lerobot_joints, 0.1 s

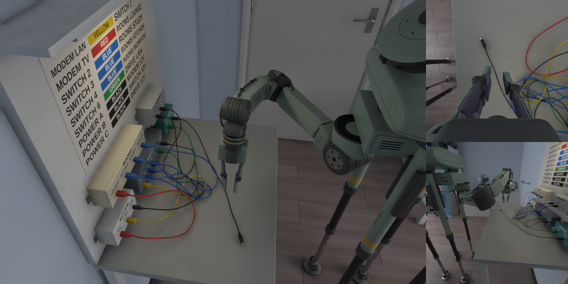R joints 53 98 -65 125 115 -91 -14, 578 123 153, 0 26 -97, 100 1 0, 24. Torso joints 602. Base. Camera 530 758 894, 12 -74 -67, -99 -16 0
{"j1.pos": 53.4, "j2.pos": 97.7, "j3.pos": -65.3, "j4.pos": 124.9, "j5.pos": 114.6, "j6.pos": -90.7, "j7.pos": -14.4, "grip.pos": 20, "t1.pos": 602.2, "forward.pos": 0.0, "left.pos": 0.0, "turn_left.pos": 0.0}

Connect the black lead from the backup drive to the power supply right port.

{"j1.pos": 46.5, "j2.pos": 97.4, "j3.pos": -67.3, "j4.pos": 126.7, "j5.pos": 113.7, "j6.pos": -88.8, "j7.pos": -15.4, "grip.pos": 20, "t1.pos": 602.5, "forward.pos": 0.0, "left.pos": 0.0, "turn_left.pos": 0.0}
